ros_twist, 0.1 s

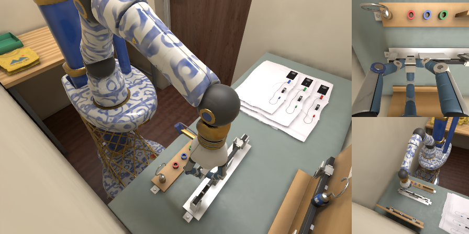R 582 6 123, 0 -1 -100, 40 92 -1, 19, tips 0 -18 145, 16 9 146, -13 8 145. Base. Camera 710 -205 613, -50 44 -75, 68 74 -2

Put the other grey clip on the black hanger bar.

twist: {linear: {x: 0.036, y: -0.037, z: -0.046}, angular: {x: 0.00, y: 0.00, z: 0.00}}
gripper: {position: 0.004}
thumb: {thumb_x: 0.000, thumb_y: 0.000, thumb_z: 0.000}
index: {index_x: 0.000, index_y: 0.000, index_z: 0.000}
middle: {middle_x: -0.015, middle_y: 0.009, middle_z: 0.014}
cmd_vel: {linear: {x: 0.000, y: 0.000}, angular: {z: 0.00}}
